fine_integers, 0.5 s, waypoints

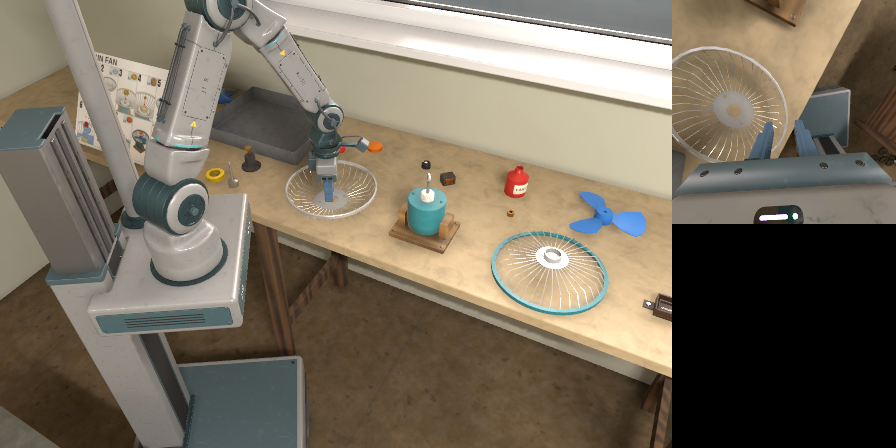R 369 237 891, 0 0 -100, -8 -100 0, 30. Base. Camera 369 -856 1753, 1 75 -66, 100 -5 -5
36868,23686,89130,31344,-1218,-64,3005,0,0,0

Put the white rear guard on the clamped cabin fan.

36463,23314,82181,31342,-1341,-83,3005,-2,0,1
